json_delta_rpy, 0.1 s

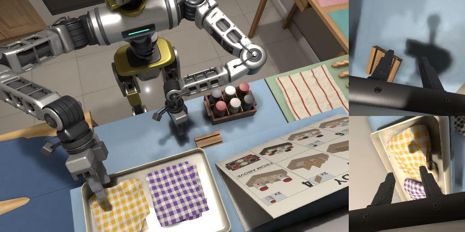R 598 -198 1265, 69 5 -72, -73 7 -68, 46. L 395 49 952, 33 -4 -94, -93 -17 -32, 48. Base. Camera 713 -22 1849, -38 7 -92, 28 96 -4

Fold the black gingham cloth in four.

{"right": {"position": {"x": -14.0, "y": -5.8, "z": 2.0}, "rotation": {"roll": 0.9, "pitch": 0.2, "yaw": -0.3}, "grip": 0.40}, "left": {"position": {"x": 3.1, "y": -5.5, "z": -2.5}, "rotation": {"roll": -1.1, "pitch": -0.3, "yaw": 1.8}, "grip": 0.41}}
